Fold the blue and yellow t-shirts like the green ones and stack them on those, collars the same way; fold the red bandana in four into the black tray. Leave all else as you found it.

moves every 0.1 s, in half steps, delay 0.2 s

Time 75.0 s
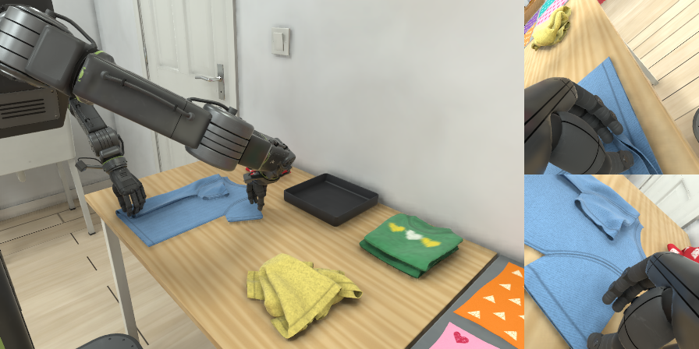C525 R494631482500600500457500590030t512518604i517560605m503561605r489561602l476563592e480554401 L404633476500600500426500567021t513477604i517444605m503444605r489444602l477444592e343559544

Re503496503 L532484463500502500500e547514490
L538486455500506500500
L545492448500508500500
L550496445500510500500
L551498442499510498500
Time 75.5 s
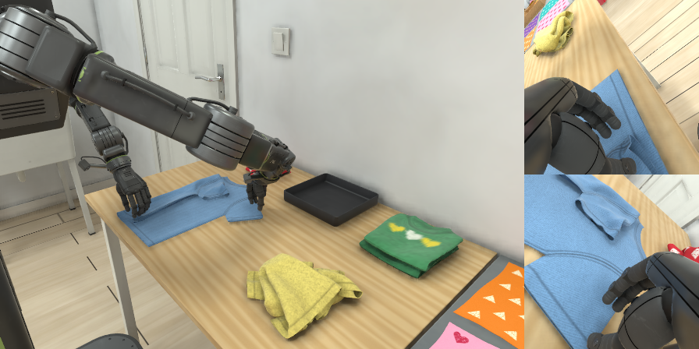C525 R494631482500600500457500590030t512518604i517560605m503561605r489561602l476563592e480553401 L410630470500600500427500568030t512482604i518439605m503440605r489439602l477437592e351561542

L551498442499510498500
R497502499 L549500443499508498500
R497504497503500501500 L546502446500508500500
R496508495 L542506453
R496508495503500503500 L536510460
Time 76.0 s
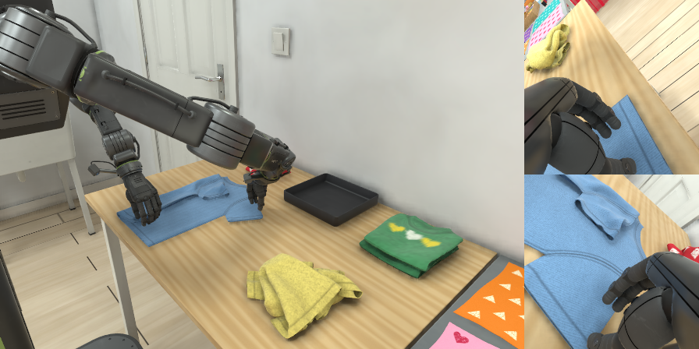C525 R494631481500600500457500590030t512518604i517560605m503561605r489561602l476563592e480553401 L420630460500600500431500573030t512482604i518439605m503440605r489439602l477437592e364565536

R496508495503500503500 L528514468
R495508497503500503500 L521518475
R495510497 L515518481
R497514499 L509518489
R497514499 L504516492
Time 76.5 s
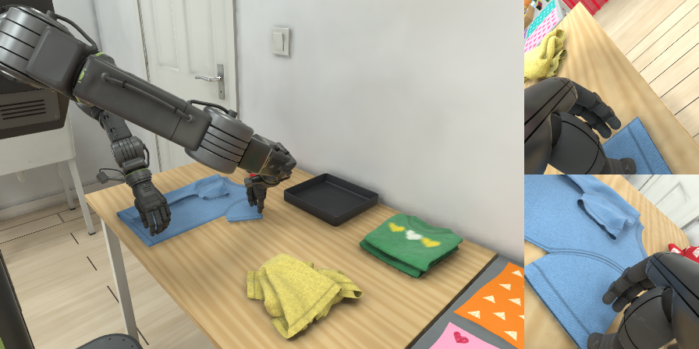C525 R494632481498600502457498590030t512518604i517560605m503561605r489561602l476563592e479555401 L427632452499600500433500574030t512482604i518439605m503440605r489439602l477437592e373568530

R498514501 L501516497
R498514501 L497516499
R497514499 L497516499
hold
R497504499
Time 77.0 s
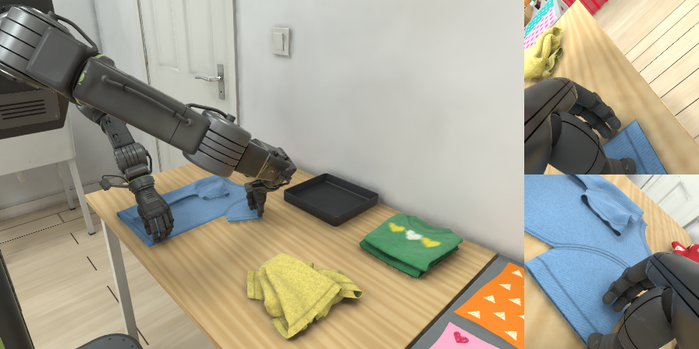C525 R494636481497600502457497590030t512518604i517560605m503561605r489561602l476563592e478557402 L429636450500600500433500574030t512482604i518439605m504440605r489439602l477437592e374570527

hold
hold
R496502501t501503500i500498500m500499500r500496500l500496500 L496502501t501496500i500501500m500501500r500504500l500504500
R497502503t501512498i500494499m500496499r500494500l500495500 L497502503t501488498i500505499m500503499r500506500l500506500
R495502504t502520495i500490498m500494498 L495500504t502480495i500509498m500506498
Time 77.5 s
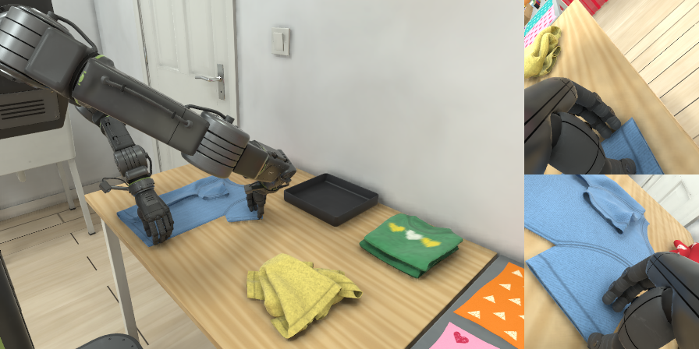C525 R493637481498600502457497590030t512518604i517561605m503561605r489561602l476563592e478558402 L428637450500600500433500574030t512482604i518439605m503440605r489439602l477437592e374571527

R495502506t502522493i500489497m500493498r500496500l501496500 L495500506t502478493i500511497m500507498l500504500
R494500506t502516495i500491498m500494499r500497500l501496500 L494500506t502483494i500509498m500506499r500503500l500503500
R494498506i500493498m500495499r500497500l500496500 Lt501491497i500506499m500505500r500503500l500503500
Ri500494499m500496500r500496500l500496500 L493500504i500505500m500504500r500504500l500504500
R495498504t501506498i500493498m500496500r500496500l500496500 L493500504t501494498i499506498m500504499r500504500l500504500
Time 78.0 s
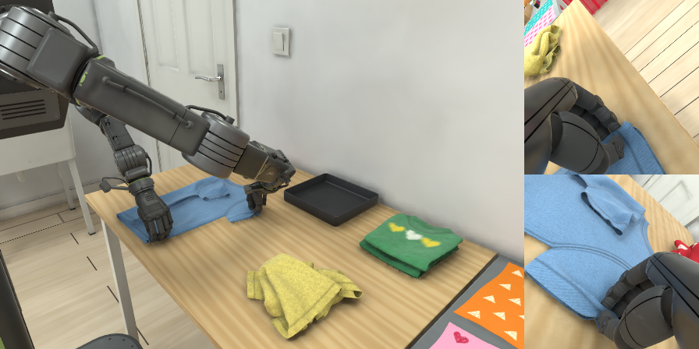C525 R493637481498600502457497590001t514538599i517550603m503553603r489554602l477555592e478558403 L428637451500600500433500574000t514461599i518449603m504447604r489446602l477444592e373571527

R495498506t501507498 L493500504t501493498i499507498m500504499r500504500l500504500
R495498506t501508497i499492498m500497500r500497500l500497500 L493500504t501492497i499507498r500503500l500503500
R495498506t500508497i499491498m500497500r500497500l500497500 L493500504i500508498
R495498506t500509496m500497499 L493500504t501492496m500503499r500502500l500502500
R495498506t501510496i500490497m500497499r500497500l500498500 L493500504t501491496i500509497m500504499r500502500l500502500
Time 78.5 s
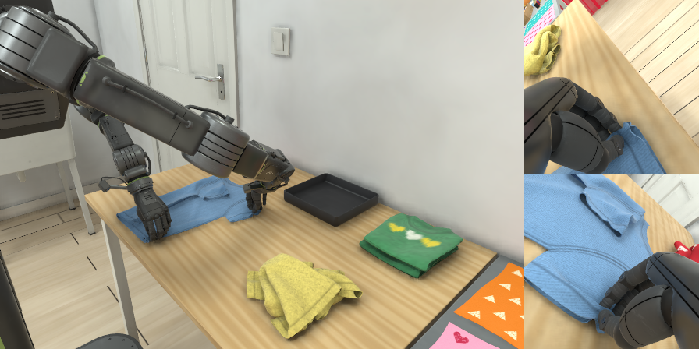C525 R492637482498600502457497590000t514539600i517550604m503549604r489549603l477550592e478558404 L427637452500600500433500574000t513460600i517450604m503451604r489451602l477450592e372570528

R495498506i500489496m500497499l500498500 L493500504i500509497r500502500
R495498504t501511495r500498500l500498500 L493500504
R495498504m501497499 L493500504t501490496i500510497m500504499r500501500l500501500
Rr500499500l500499500 Lr500501500
R494498502 Ll500501500
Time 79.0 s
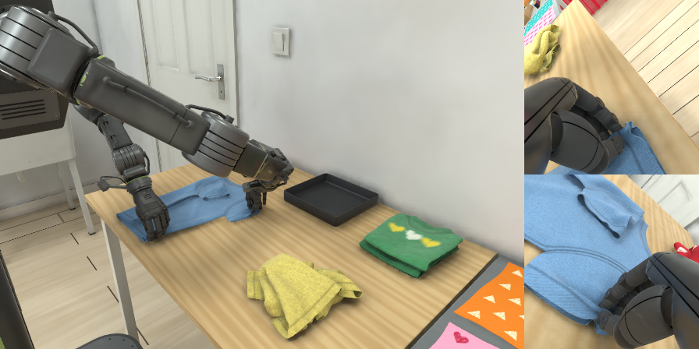C525 R492637483498600502457497590000t514538601i518549605m503547604r489546603l477547592e477558404 L426637453500600500433500574000t514460600i518450604m503452604r489453602l477452592e371570529

R495490504m500497499 L496494501t501489495i499511496m501504498r500502500l500502500
R493480504 L497488503e505488509
R493472504t501512495i499489496 L495482504
R493468504l500499500 L495480504m500504499
R491466505r500499500 L494480502
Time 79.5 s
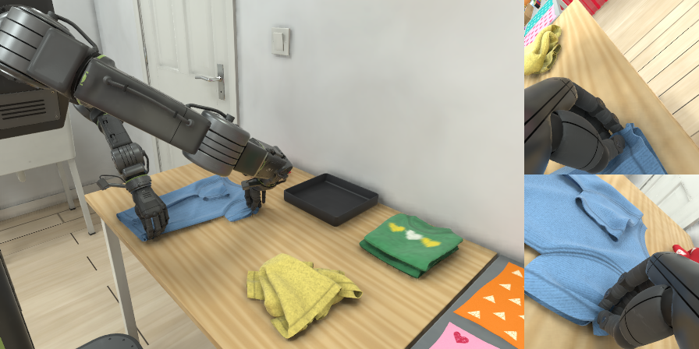C525 R491636484498600502457497590000t514538601i518549605m504547604r489545603l477546592e478558404 L426636453500600500433500574000t514460601i518450605m504453604r489455602l476454592e371570529

R492468507i499488496m500496499 L496482501
R493476504l500499500 L496486501m500505498
Rt501512494i500487495r500499500 Lt501488495
Rt501513494i500487495m500496498l500499500
Rr500499500 Lr500501500
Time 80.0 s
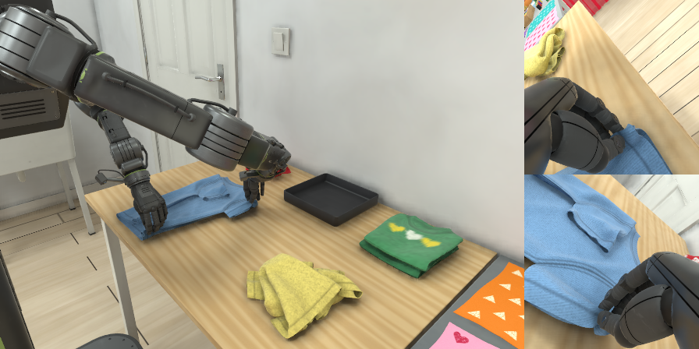C525 R490630485498600502457497590000t514538602i517549605m503546604r489544603l477545592e480555403 L425633454500600500433500574000t514460601i518451605m503453604r489456602l476454592e371568531

Li499512496l500501500
Lt501488494
hold
R496496501 Lm501505498r500501500
R492486507497498497500e507486508 L496498501499500496500i499513495
R483474514496496495500e512476513 L496496501496500495500
R479464519494496494500 L494494502494500494500
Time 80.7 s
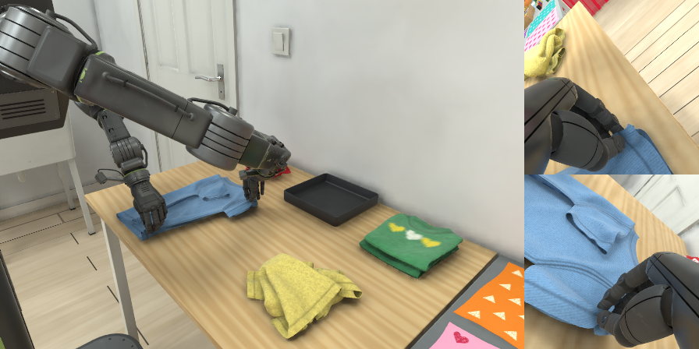C525 R490629486498600502457497590000t514539602i518549605m503546604r489543603l477544592e480554402 L425633454500600500433500574000t514460601i517450605m503453605r489457602l476455592e371568531

R474460523493496492500 L495494504494500494500m500505498
R474460525491496492500 L495494504494500494500
R472460525491496492500 L495494504494500494500
R472460525492494494500 L495494504494500494500t502487494l501501500
R471462528491494492500 L493494504491500492500
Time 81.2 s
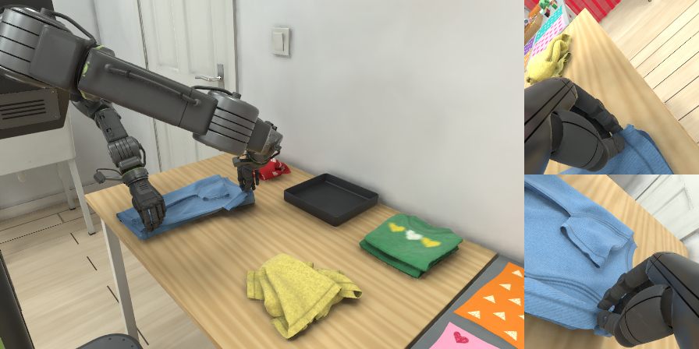C525 R487624489502600498454502589000t514539602i518549605m503546604r489543603l477544592e482549405 L425632454503600497433505574000t513460602i517450605m504454605r489457602l476455592e368568532

R468466531491494492500 L493494504491500490500
R463470535489492491500 L491494505489500491500
R462474539489492491500 L490494507488500489500
R458478540489492491500 L490494507488500489500
R458480540489492491500 L490496509488500487500
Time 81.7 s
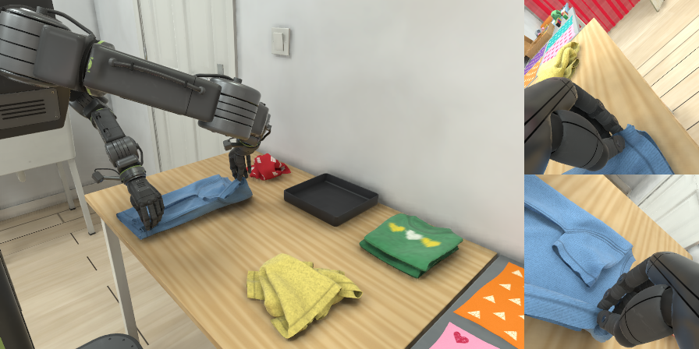C525 R481616495508599492451511586000t514539602i518549605m503546604r489543603l477544592e484544410 L424631455509599490434513574000t513460602i517450605m503454605r489457602l477456592e364568534

R456484541489492491500 L490498507488500487500
R458490540489492491500 L488498510488500489500
R458496540489494491500e480490565 L488500510489500491500
R458502540489494491500e476492564 L488500510491500490500
R458506540491494492500e473494563 L488502508491500490500
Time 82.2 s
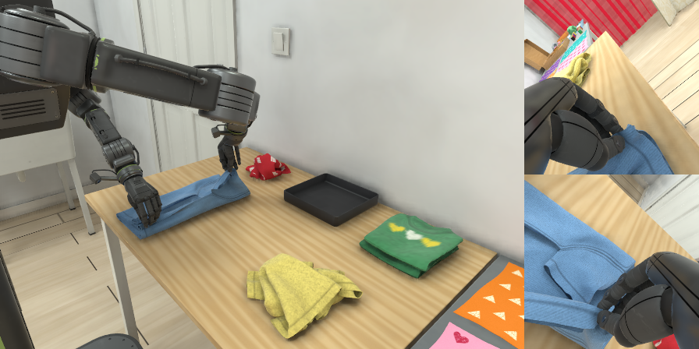C525 R473613503514598484447521582000t514539602i518549605m503546604r489543603l477544592e482542421 L422630457517597482435525572000t513460602i517450605m503454605r489457602l477456592e358568536

R459510538491494492500 L488502508491500490500
R461512535491494492500 L490504507491500490500
R464516532491494492500 L490504507491500492500
R466520532491494492500 L492504507492500494500
R467524529491496492500 L492504507494500494500
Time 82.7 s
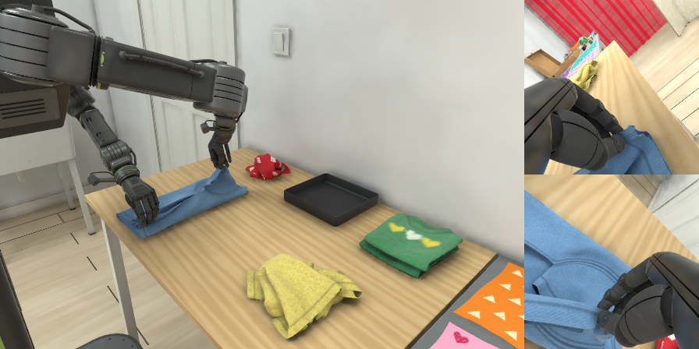C525 R466615511520596478445529578000t514539602i518549605m503546604r489543603l477544592e477541433 L421630458523594476437533570000t513460602i517450605m503454605r489457602l477456592e353568537

R469528528491496492500 L492504507494500494500
R470530526492496494500 L492506507494500494500
R472530523492496494500 L493506504494500494500
R475530520494496494500 L494504502
R478530517494498494500 L496504501497500497500
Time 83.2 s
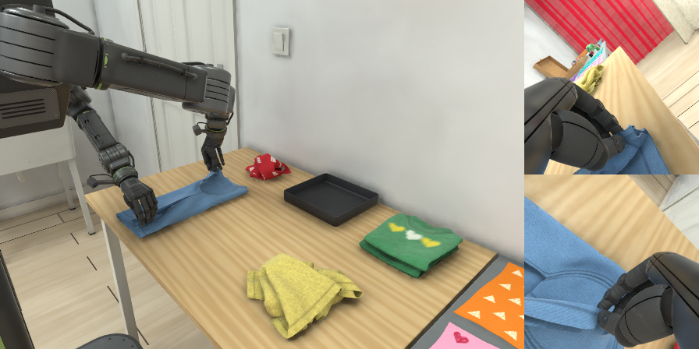C525 R460621517525593473444537574000t514539602i518549605m503546604r489543603l477544592e469543443 L419631460527592471439539569000t513460602i517450605m503454605r489457602l477456592e350567538

R482530516 L496504501497500497500
R484530515496500495500 L496506501497500497500
R485530513496500495500 L496506501497500497500
R485530511496500495500 L496504501497500497500
R490522507e464522518
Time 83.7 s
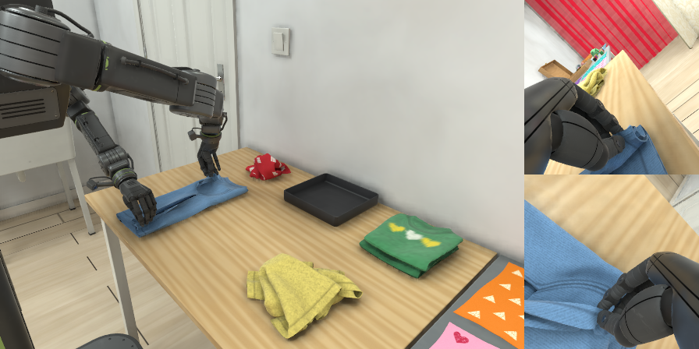C525 R457627521528591469445541572000t514539602i518549605m503546604r489543603l477544592e461547451 L419632461529591469440543567000t513460602i517450605m503454605r489457602l477456592e348568538

hold
hold
hold
hold
L499500498
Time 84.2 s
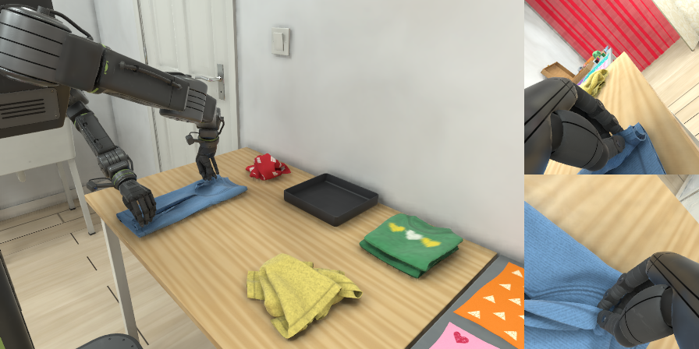C525 R455630522530590468445544572000t514539602i518549605m503546604r489543603l477544592e455550454 L418633461530590468440544567000t513460602i517450605m503454605r489457602l477456592e347568538

hold
hold
R499498496 L501500496
hold
hold
L501500497
R499498496
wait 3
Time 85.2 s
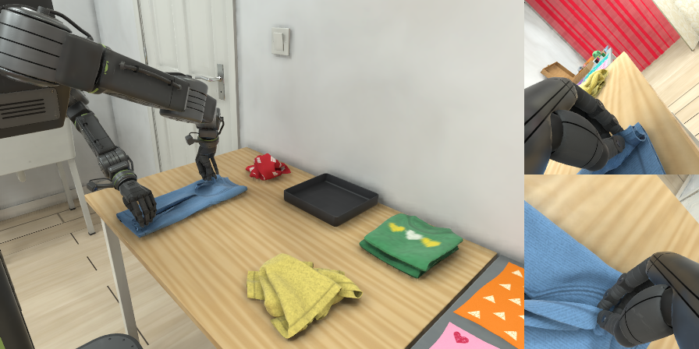C525 R455630522530590468445544572000t514539602i518549605m503546604r489543603l477544592e455550454 L419633461530590468440544567000t513460602i517450605m503454605r489457602l477456592e348568537

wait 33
R501496496503500501500 L499498498503500501500
R500496494505500503500t500509496i499490496m501498499r500501500l500501500 L499498496506500505500t501492496i500510496m500504498r500499500l499498500
R502496493506500506500t499498501i499497499m500502501r500505500l500505500e514512483 L501498496506500506500t500502500i501504498m500499499r500494500l500496500
R502496493506500506500t498491503i499501500m500505502r500507500l500507500 L501498496509500508500t499510502i501500500m500497500r500492500l498492500
R502496493507500508500t498486503i499506500m500508501r500508500l500509500 L501496496508500506500t499515503i500495500m500492500r500490500l500493500
R500496494508500506500t499489502i500503500m500504501r500505500l500505500 L501496497508500506500i500497501m500495501r500495500l500495500
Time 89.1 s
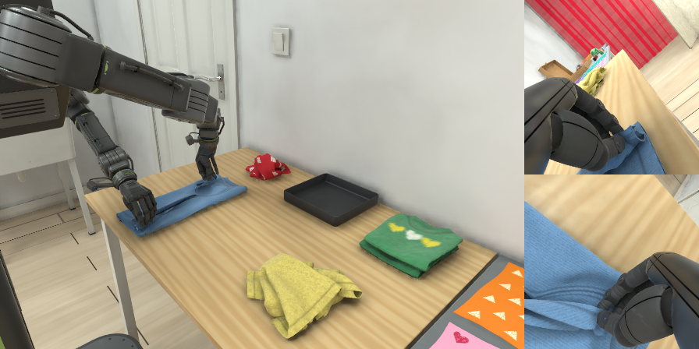C525 R455630522529591469445542572000t514538602i518549605m503546604r489543603l477545592e457551452 L419633461529591469440542568000t513461602i517451605m503454605r489457602l477455592e348568537

R500496494509500508500t500490501i500507500m500507500r500508500l500507500 L501496497506500506500t500512501i500493500m500492500r500493500l500493500
R501496496509500508500t500498500i500501500m500501500r500503500l500502500 L501498497507500508500t500503500i500498500m500498500r500498500l500495500
R502498493509500508500t500494500i500506500m500506500r500507500l500507500 L499498496507500508500t500506500i500494500m500494500r500493500l500492500
R500498494509500508500i500505500m500505500r500505500l500506500 L499498496509500508500i500495500l501494500
R499498490515500514500 L499498498515500514500
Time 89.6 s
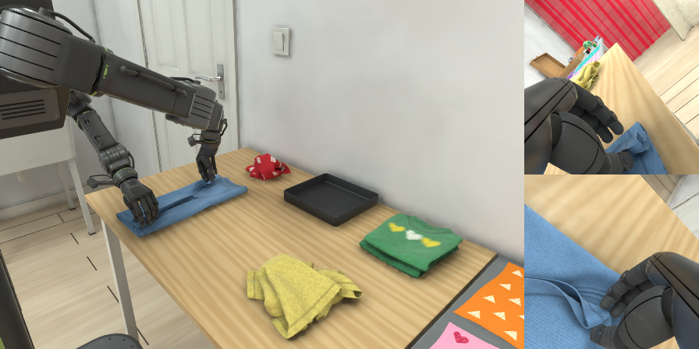C525 R456630522524594474443535574018t512524605i517554605m503555605r489555602l476556592e460552448 L419633461524593474438536570020t513477604i518445605m503445605r489445602l476444592e350567538

R498500486521500521500 L501498497523500520500m500498500
R497502482527500525500 L501498497527500525500
R498502482530500528500 L501498496530500528500
R498502482530500530500 L499498498532500530500
R497502484530500528500 L497498499532502528500
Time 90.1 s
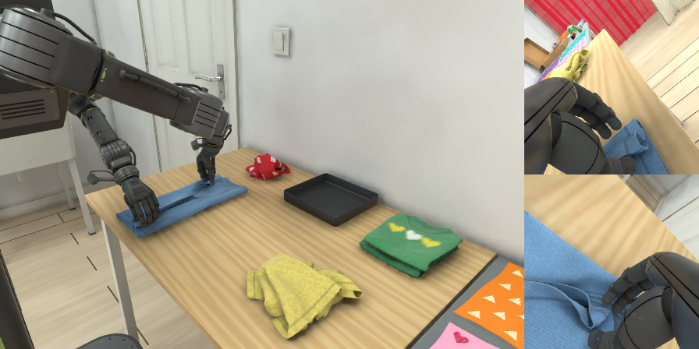C525 R455630520514598485440521577027t512520605i517559605m503560605r489560603l476562592e464555442 L419633461515598484435521573028t512481605i518440605m503440605r489440602l477438592e355566538

R491502492526500523500 L491498505527502525500
R482502503520502517500 L487500512523500520500
R479502513514502512500 L480502517518500517500e528482504
R474504517509500510500 L479502519517500516500e523482506
R472502519509500510500 L479502519515500516500
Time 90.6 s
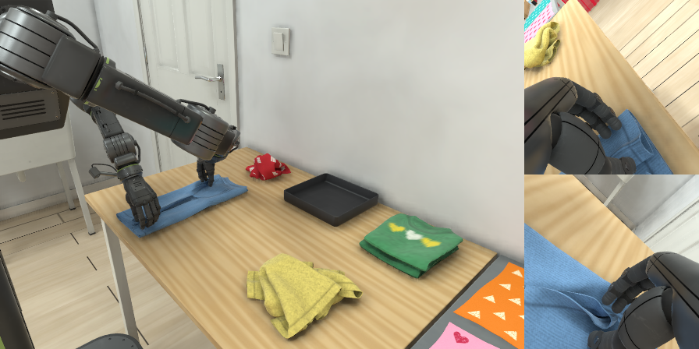C525 R453631519497600503438496579027t512520605i517559605m503560605r489560603l476562592e466562432 L417633462497600504433495574028t512481605i518440605m503440605r489440602l477438592e364564537

R472504519509500508500 L479502519515500514500
R473502521506502506500 L481500519512500511500
R474500523503504503500 L481500519509500508500
R475500522503506501500 L481500519506500506500
R474500523500506500500 L480500517
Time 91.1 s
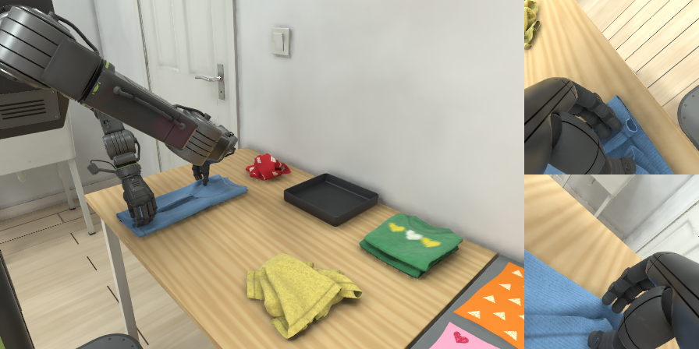C525 R448632523491599509439487578027t512520605i517559605m503560605r489560603l476562592e462565434 L413633466487598514434481573028t512481605i518440605m503440605r489440602l477438592e367562538

R475500522500506500500 L482500516503500503500
R475496522500506500500 L482496516
R478484517497508499500 L483484518497500497500
R483470514494510495500 L481470520491500490500
R486458510492512494500 L484460522485500484500
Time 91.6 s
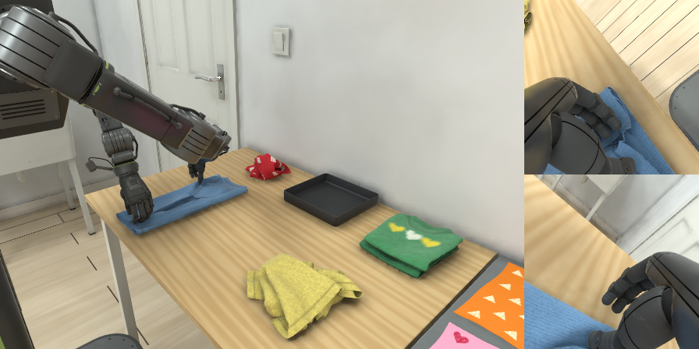C525 R444632528491599510442486581027t512520605i517559605m503560605r489560603l476562592e459565438 L410633470484597517435477573028t512481605i518440605m503440605r489440602l477438592e365560540

R490454507491512492500 L484458522482500483500
R493464504 L488468514485500486500
R496480501497506497500
hold
L499496498
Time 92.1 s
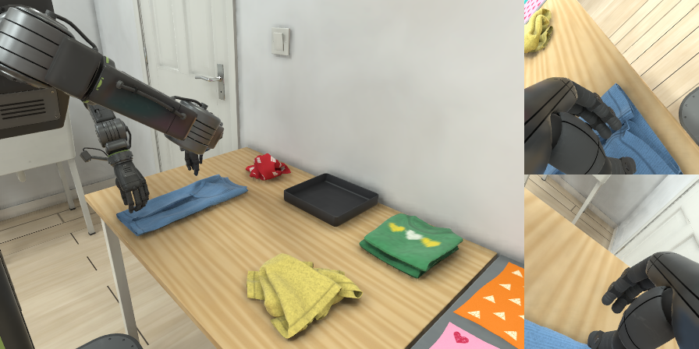C525 R441625531495600506448492585027t512520605i517559605m503560605r489560603l476562592e462561439 L407627474493599508434489574028t512481605i518440605m503440605r489440602l477438592e355555546

hold
L499498498
R502496493500502500500e506492500 L499498504
R522494476497510499500 L498494528499492498500
R548490458497522497500 L496488556497484497500
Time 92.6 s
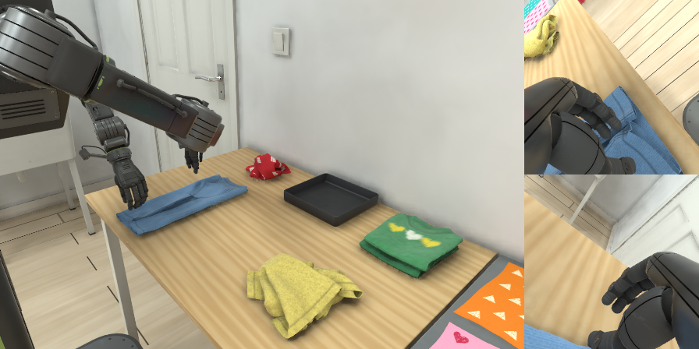C525 R441625531495600505449493586027t512520605i517559605m503560605r489560603l476562592e462560439 L407626475494600506433492574028t512481605i518440605m503440605r489440602l477438592e354555546

R566488444495530497500 L497484578496478495500
R574486435495534497500 L496480589496476495500
R577486432495536497500 L495480594496476493500
R577486432495536497500 L495480594496476493500
R575488437495536497500 L502480594496474493500
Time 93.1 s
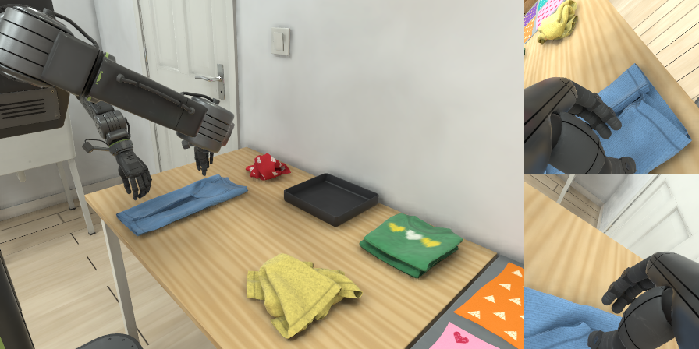C525 R451623522498600503463496593027t512520605i517559605m503560605r489560603l476562592e470557431 L406623487496600503425495566028t512481605i518440605m503440605r489440602l477438592e345549549

R571490445495536497500t500498500i500501500m500501500r500502500l500501500 L509482591496472495500t500501500i500499500m500499500r500499500l500499500
R562492458495534497500 L528486590497468497500
R554494471497532499500i500502500e514492471 L543490585499462498500t500502500i500498500m500498500r500498500l500498500
R545496482497530499500t500498500i500502500m500502500r500502500l501502500 L559494582499458498500r500498500
R539496490500530500500 L571496581502456499500t500503500i500498500m500498500r500497500l500497500e526504502
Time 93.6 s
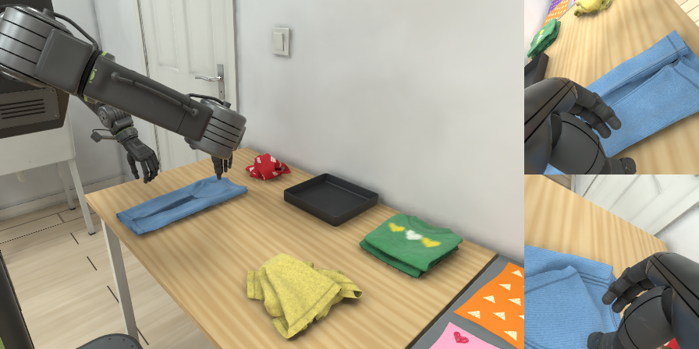C525 R465621511500600500487499599030t512518605i517560605m503561605r489561603l476562592e476556418 L409620505500600500414500551030t512482605i518439605m503439605r489439602l477438592e334541552

R534498496500530500500t501498500i500502500m500502500r500502500l500503500 L579498578502456499500m500498500
R535498498500530500500m500502500l500502500 L582498577502456499500i500498500m500498500r500498500l500498500
R534498500500530500500t500497500i500502500m500502500r500502500l500502500 L584498576502456499500t500502500i500498500m500498500l500498500
R534498500500530500500t500498500 L582498575501454497500t500502500i500497500m500498500r500498500l500498500
R530500501499530498500t500497500i500502500m500502500r500502500l500502500 L581500571501454497500m500498500
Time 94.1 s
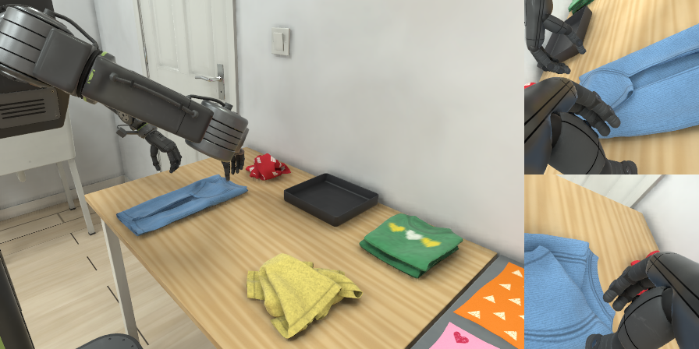C525 R473621510500600500507500600034t513516605i517563605m503563606r489563603l477565592e477556415 L423620521500600500403500524035t512485604i518437605m503437605r489436602l477435592e339541552

R526502504499528498500i500502500 L581502565502456499500
R519504509499522498500 L579506553500462500500
R515506514498518501500 L577508539501468502500
R508510520498512501500 L575512525501472502500e572520484
R503512524496510501500 L572516517501476504500
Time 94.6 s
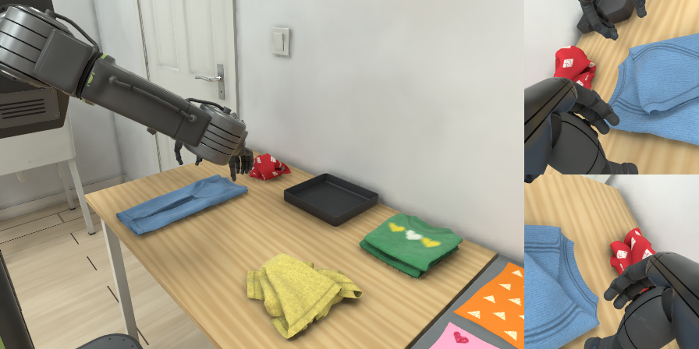C525 R478621511500600499524501597039t513513605i518565605m503565606r489565603l477567592e476557416 L438620533499600500400499498039t512486604i518434605m503434605r489434602l477433592e348546551

R499514525496510501500 L571518512501476504500
R499514525496510501500 L570518510501478504500
R499516525498510501500 L567520507501478502500
R499518523497510499500 L563522506501478502500
R498526520 L551528503501484502500
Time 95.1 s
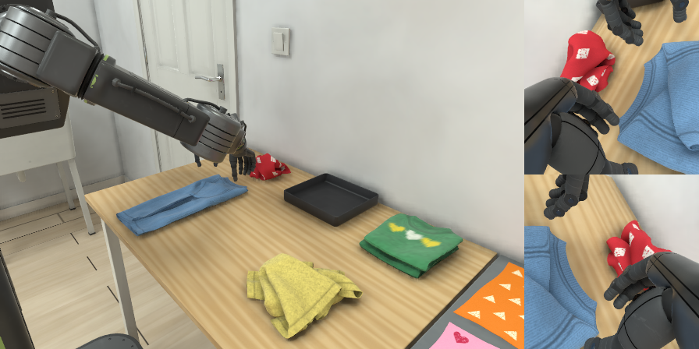C525 R480624516498600497533504594040t513513605i518566605m503565606r489566603l477567592e473559422 L453624538497600499402496479039t512486604i518434605m503434605r489434602l477433592e362550547

R497528518 L538532501
R499524511 L523526499
R499514504500500500500
hold
hold
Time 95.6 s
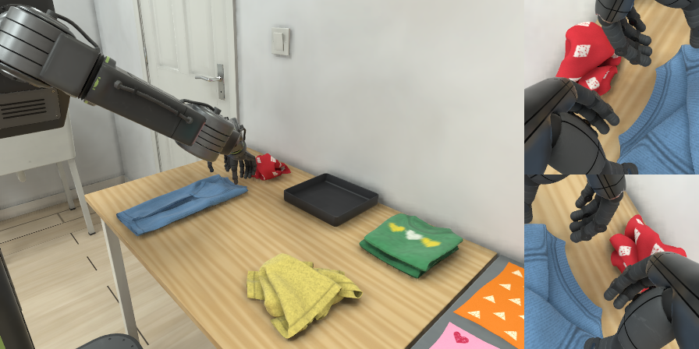C525 R480629520499600496536505593040t513513605i518566605m503565606r489566603l477567592e469560428 L462629539496600498404495471039t512486604i518434605m503434605r489434602l477433592e372554541

hold
hold
R497508499 L499508498
R497518499 L499520498
R497528497 L499528498
R499530496 L500530500
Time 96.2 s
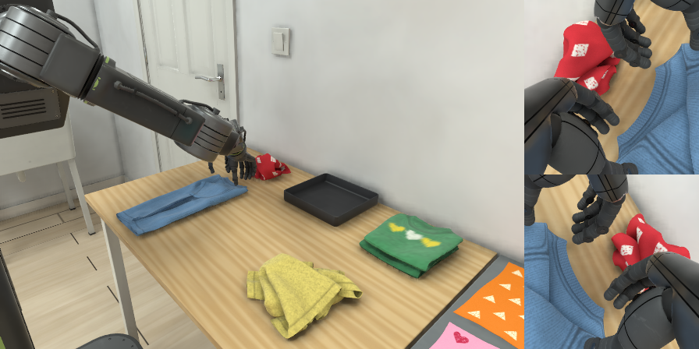C525 R480630520498600496536504593040t513513605i518566605m503565606r489566603l477567592e469561428 L462630539496600498404495471039t512486604i518434605m503434605r489434602l477433592e373554540

R499526498 L499526498
R499518498 L499520498
R499514498 L499514498
R497512499 L497510499
L497508499
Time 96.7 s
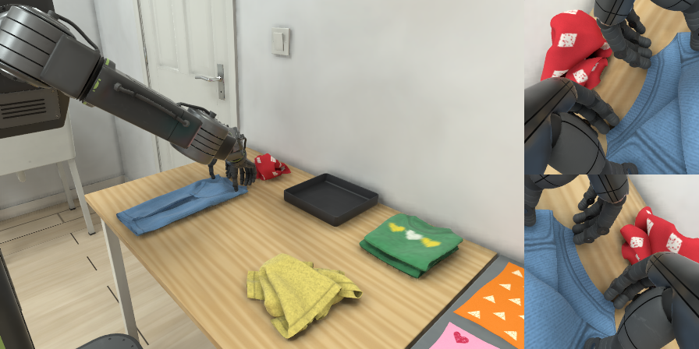C525 R480635520498600496536505593040t513513605i518566605m503565606r489566603l477567592e466563430 L463636539496600498404495471039t512486604i518434605m503434605r489434602l477433592e375557538

Lt501501500
hold
hold
R499500496t500503500i500498500m500498500r500498500l500498500 L497502499t501498500i500502500m500502500r500502500l500501500
R498500494t500509499i500496500r500494500l500494500 L495502497t501492499i500504500r500505500l500505500
R498500492t501518497i500492499m500495499 L492502496t502483497i500508499m500504499
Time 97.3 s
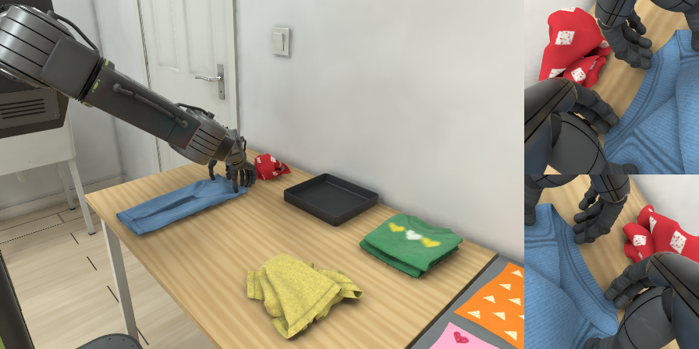C525 R480636520499600496536504593040t513513605i517566605m503565605r489566603l477567592e465563431 L463637539496600499404496471040t512487604i518434605m503435605r489434602l477433592e375558537

R497500490t502524494i500488498m500493499r500495500l500495500 L491502497t502476494i499512498m500506499r500504500l500505500
R497500490t502521494i500488498m500492499r500496500l500496500 L491502497t502479495i499511498m500506499r500504500l500504500
R498500492t501514495i500490498m500493499r500495500l500495500 Lt501486496i500509498m500506499r500505500l500505500
R496500493t500507498i500493499m500494499r500494500l500494500 L492500496t500492498i500507498m500506499r500506500l500505500
R496498493t500504499i500495499m500495499r500494500l500494500 L492500496t500494499i500506499m500506500r500505500l500505500
